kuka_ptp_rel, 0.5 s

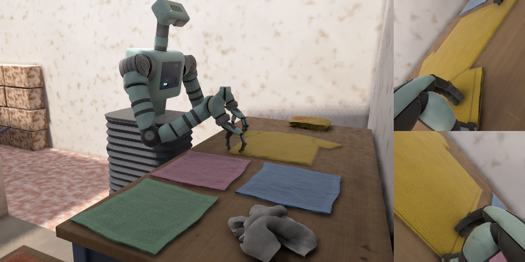R joints 27 16 -18 112 40 -111 65, 502 -150 817, 0 0 -100, 100 -1 0, 40, tips 12 13 104, 18 65 105, 3 65 105. L joints 14 22 -19 131 47 -109 56, 414 158 817, 1 0 -100, -97 23 -1, 40, tips 12 -14 104, 18 -66 105, 4 -66 105. Torso joints 221. Base. Camera 909 -1362 1214, -42 87 -25, 90 44 1

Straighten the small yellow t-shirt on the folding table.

R: PTP_REL {A1 -0.23, A2 0.31, A3 -0.39, A4 -0.75, A5 -0.66, A6 1.48, A7 -0.38}
R: GRIP(40.1)
R: SET_thumb({thumb_x -0.1, thumb_y 2.1, thumb_z 0.0})
R: SET_index({index_x 0.1, index_y -1.7, index_z -0.2})
R: SET_middle({middle_x 0.0, middle_y -1.2, middle_z 0.2})
L: PTP_REL {A1 -0.32, A2 0.16, A3 -0.39, A4 -0.69, A5 -0.94, A6 1.48, A7 -0.60}
L: SET_thumb({thumb_x 0.6, thumb_y -1.2, thumb_z 0.7})
L: SET_index({index_x 0.0, index_y 1.4, index_z -0.1})
L: SET_middle({middle_x 0.0, middle_y 2.0, middle_z 1.3})
